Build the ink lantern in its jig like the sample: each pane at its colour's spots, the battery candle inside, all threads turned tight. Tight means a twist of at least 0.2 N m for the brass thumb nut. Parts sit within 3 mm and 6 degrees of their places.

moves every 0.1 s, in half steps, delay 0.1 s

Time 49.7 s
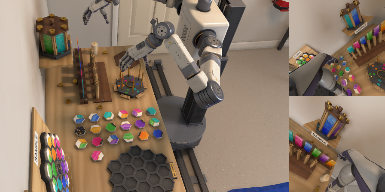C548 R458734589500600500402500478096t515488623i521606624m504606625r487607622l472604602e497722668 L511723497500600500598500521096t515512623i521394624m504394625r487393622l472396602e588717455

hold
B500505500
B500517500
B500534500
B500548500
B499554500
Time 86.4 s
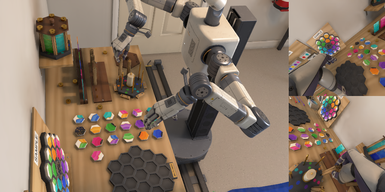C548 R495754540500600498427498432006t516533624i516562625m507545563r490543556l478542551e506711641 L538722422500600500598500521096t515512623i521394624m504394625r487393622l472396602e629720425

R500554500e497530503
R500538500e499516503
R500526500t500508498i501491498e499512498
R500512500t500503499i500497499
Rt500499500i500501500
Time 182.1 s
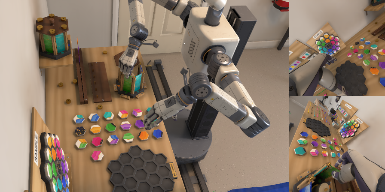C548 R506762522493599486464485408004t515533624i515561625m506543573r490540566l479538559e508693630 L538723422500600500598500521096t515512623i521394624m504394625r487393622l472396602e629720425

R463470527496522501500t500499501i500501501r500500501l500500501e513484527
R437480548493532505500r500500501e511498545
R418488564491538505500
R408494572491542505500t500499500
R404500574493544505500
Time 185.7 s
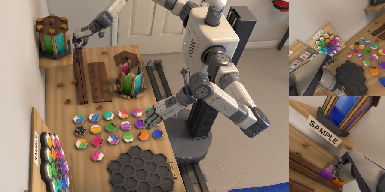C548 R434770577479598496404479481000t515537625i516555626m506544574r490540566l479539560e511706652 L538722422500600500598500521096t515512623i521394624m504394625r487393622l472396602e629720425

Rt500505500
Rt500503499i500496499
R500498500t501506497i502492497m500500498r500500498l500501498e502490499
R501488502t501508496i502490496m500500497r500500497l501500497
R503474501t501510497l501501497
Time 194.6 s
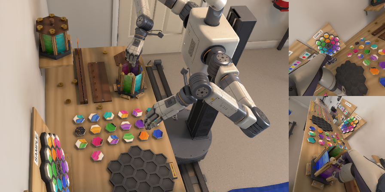C548 R513766548495599487462487409005t515532625i515561626m506543573r490540566l478539559e514701656 L538722422500600500598500521096t515512623i521394624m504394625r487393622l472396602e629720425

R500460500
R498456501500502500500
R486464508500510500500
R465478520500520500500
R438490535500528500500
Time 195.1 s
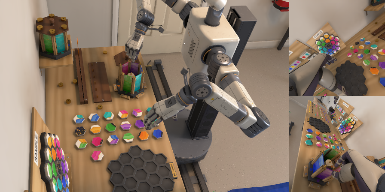C548 R512757548494599488458486410005t515532625i515561626m506544574r490540566l478539559e516696657 L538723422500600500598500521096t515512623i521394624m504394625r487393622l472396602e629720425

R415496548500534500500e519504531
R403498555500536500500e519506531
R398500557501538502500e515508528
R399502554501538502500e511510522
R399502554500538500500e508510514
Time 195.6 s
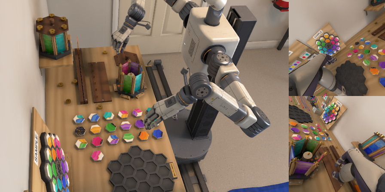C548 R490756560491599490434486426005t515532625i515561626m506544574r490540566l478539559e520697665 L538722422500600500598500521096t515512623i521394624m504394625r487393622l472396602e630720425

R397502555500538500500e504510509
R399504556501538502500e500510504
R399506556501536502500e497506499
R399510556500536500500
R399512554500534500500
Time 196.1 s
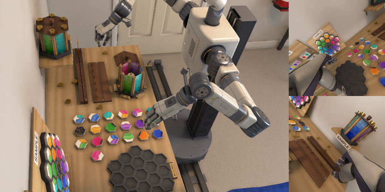C548 R465758574488599493414486451005t515532625i515561626m506544574r490540566l478539559e521699667 L538723422500600500598500521096t515512623i521394624m504394625r487393622l472396602e630720425

R401514553501532502500
R403516555501528502500
R409516552501526502500e484508480
R417516547501522502500e483506479
R431514537501516502500e486504482
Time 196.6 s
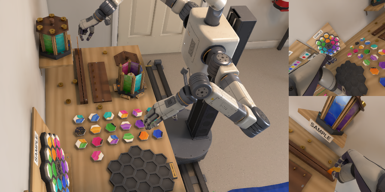C548 R440761588487599496404486474005t515532625i515561626m506544574r490540566l478539559e518703664 L538722422500600500598500521096t515512623i521394624m504394625r487393622l472396602e629720425

R447512529500510500500
R463506521500506500500
R479504512
R493500503501502502500
hold
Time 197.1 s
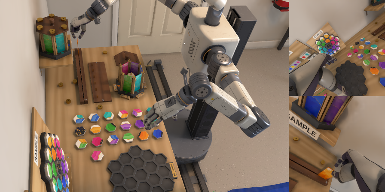C548 R430764593487599497403487481005t515532625i515561626m506544574r490540566l478539559e516704660 L538722422500600500598500521096t515512623i521394624m504394625r487393622l472396602e630720425

hold
R500500500
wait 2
R501510502
R501520502
R501528502
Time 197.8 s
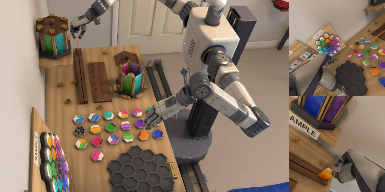C548 R430764593486599498403486481005t515532625i515561626m506544574r490540566l478539559e515704660 L538722422500600500598500521096t515512623i521394624m504394625r487393622l472396602e629720425

R501528502
R501524502
R501516502
R500508500
hold
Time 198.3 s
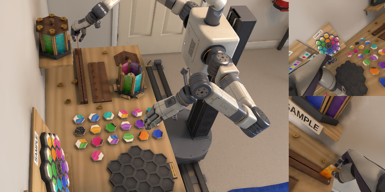C548 R430770594486599498403486481005t515532625i515561626m506544574r490540566l478539559e515707661 L538722422500600500598500521096t515512623i521394624m504394625r487393622l472396602e629720425

hold
Rt501506500i501494500
hold
Rt500506500i501493500
Rt500506499i501493499
Rt500505499
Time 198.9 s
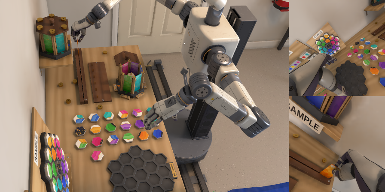C548 R430770594486599498403486481000t515538625i516556626m506544574r490540566l478539559e515707661 L538722422500600500598500521096t515512623i521394624m504394625r487393622l472396602e629720425

Rt500503499
R500498500t501507497i501492497m500500498r500500498l501501498
R500486500t501509497i502491497m500500497r500500497
R500474500t501510497i502490497m500500497l501501497
R503462497m500500497r500500497
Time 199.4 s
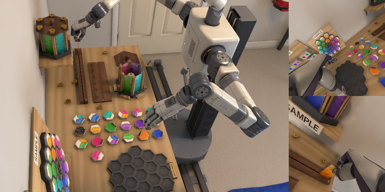C548 R430769594486599497403486481000t515539624i517553626m506544572r490540564l479540557e515707661 L538723422500600500598500521096t515512623i521394624m504394625r487393622l472396602e629720425

R508454493m500500497r500500497l500500498
R526444473502500499500m500500497l500500498e506466493
R547440454m500500497r500500497l500500498e506456489
R565440434504500500500
R574444426m500500497r500501497l500501498
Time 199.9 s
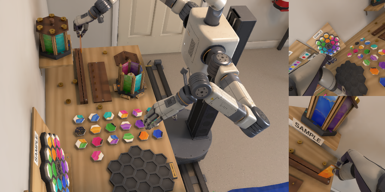C548 R437756587486599498403486481000t515539624i517553626m506544567r490540560l479540554e516700660 L537722422500600500598500521096t515512623i521394624m504394625r487393622l472396602e629720425

R577450421504502499500
R578450418m500500497r500501497l500501498e497454458
R576452419502502499500
R580452418504502500500
R580454420m500501499r500501499l500501499
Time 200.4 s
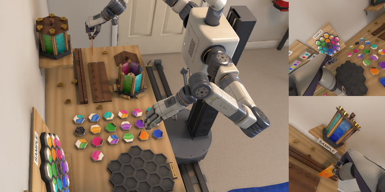C548 R456743568486599501403486482000t515539624i517553626m506544564r490541557l478541552e516690652 L538723422500600500598500521096t515512623i521394624m504394625r487393622l472396602e629720425

R580456420504502499500e501452435
R582458417e503452430
R582462417504500500500t502509497r500501499e505454425
R584466418504500500500e508458420
R585472420e511460418
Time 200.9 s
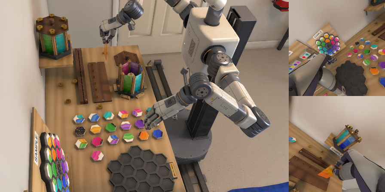C548 R476733548486599505402487483000t515539624i517553626m506545563r490542556l478542551e516679635 L538722422500600500598500521096t515512623i521394624m504394625r487393622l472396602e629720425

R582478423502502499500
R577486432502502499500
R563494446
R546502459502500499500
R527510475
